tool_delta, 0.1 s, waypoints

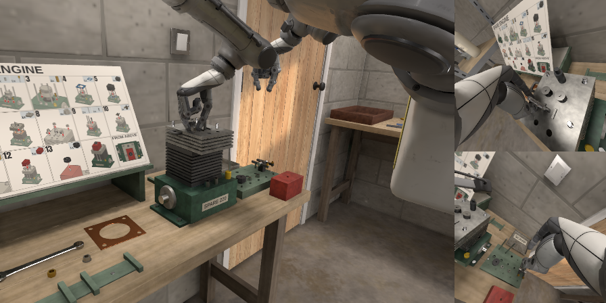R 117 70 930, 0 100 0, -73 0 69, 11, tips 15 31 134, 17 70 135, 7 47 80, -11 44 71. L -77 166 751, 0 100 0, 98 0 19, 2, tips 17 -38 134, 17 -64 135, 7 -48 68, -11 -46 60. Base. Camera 422, 2 29 96, 100 -6 0

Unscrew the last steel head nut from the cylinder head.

R501500499500500500499t500501500i500500500m500500500r500500500 L500501500500500508500t500501500i500500500m500500500r500501501 B500499500
